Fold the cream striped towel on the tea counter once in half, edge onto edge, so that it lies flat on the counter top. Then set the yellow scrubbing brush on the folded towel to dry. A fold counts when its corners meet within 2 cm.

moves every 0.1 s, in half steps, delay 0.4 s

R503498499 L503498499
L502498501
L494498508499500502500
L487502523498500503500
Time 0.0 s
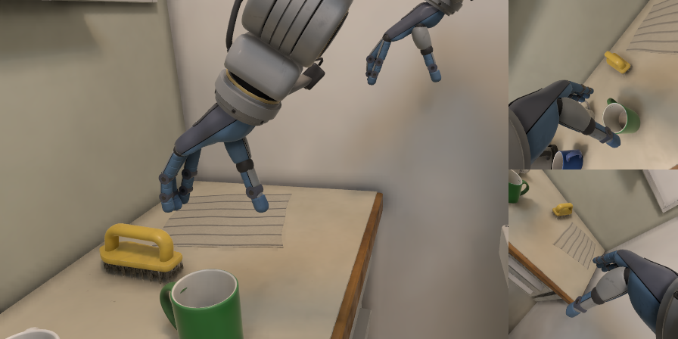C519 R560525420500600500408500538081t513490603i518589604m503590605r489590602e603438345 L485544351500600500592500462080t513510603i518411604m503411605r489410602e556441305

L481506540496498502500
L473508559495498504500
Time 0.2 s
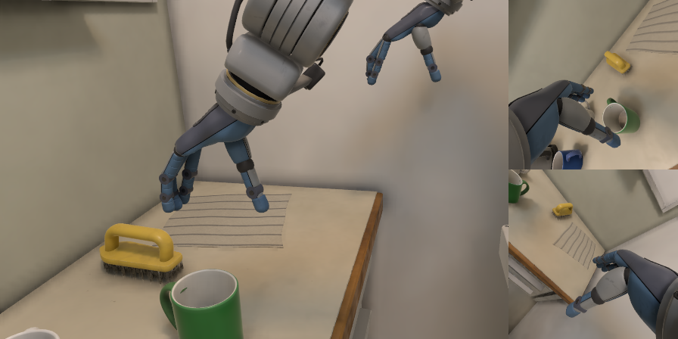C519 R560525420500600500408500538081t513490603i518589604m503590605r489590602e603438345 L485544351500600500592500462080t513510603i518411604m503411605r489410602e556441305

L469512575494498506500e460524553
L471518591494496506500e453532560
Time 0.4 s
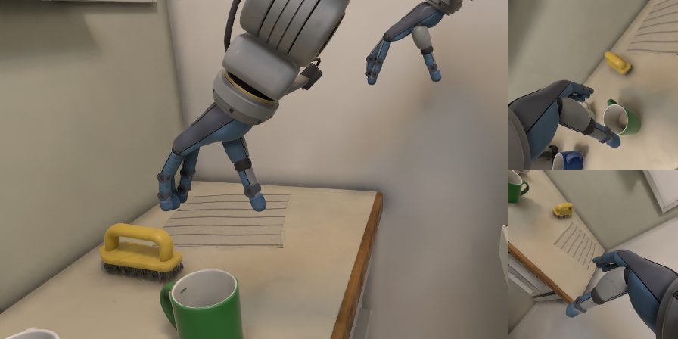C519 R560525420500600500408500538081t513490603i518589604m503590605r489590602e603438345 L484544353499600499592500462080t513510603i518411604m503411605r489410602e555441306

L471524601497494505500e451542566
L479532611499494504500e454550573
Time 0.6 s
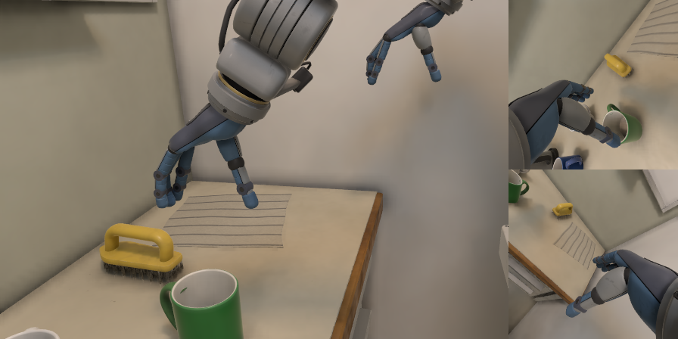C519 R560525420500600500408500538081t513490603i518589604m503590605r489590602e603438345 L482545358499600498593500463080t513510603i518411604m503411605r489410602e553442310

R501498498 L487540616501494503500e455556575
L496544615503492502500e456562574
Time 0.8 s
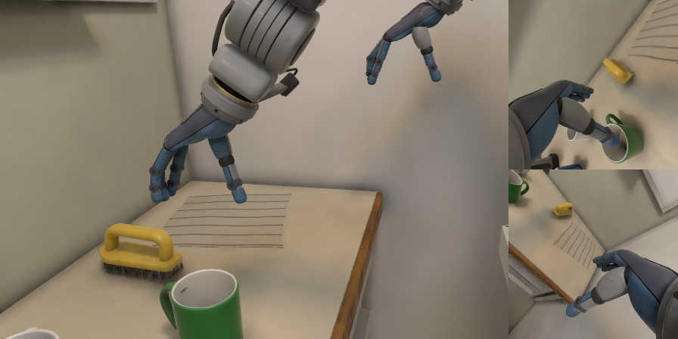C519 R560525420500600500408500538081t513490603i518589604m503590605r489590602e603438345 L478547367497600495593501463080t513510603i518411604m503411605r489410602e549445316

L502548609504490501500e459568569
L509550602506488499500e464570565
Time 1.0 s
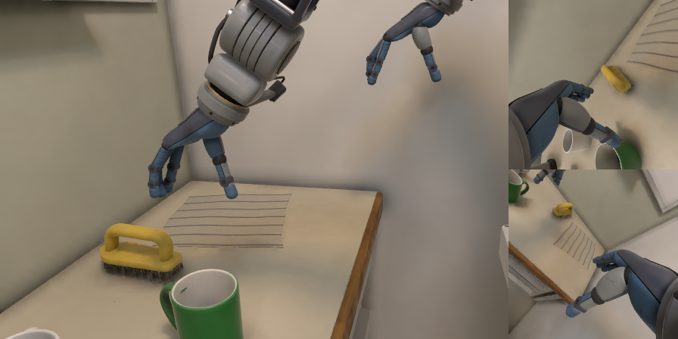C519 R560525420500600500408500538081t513490603i518589604m503590605r489590602e603438345 L475550378495600494594502466080t513510603i518411604m503411605r489410602e544449323

L511550592507488497500e470570559
L514548577507488497500e475566548
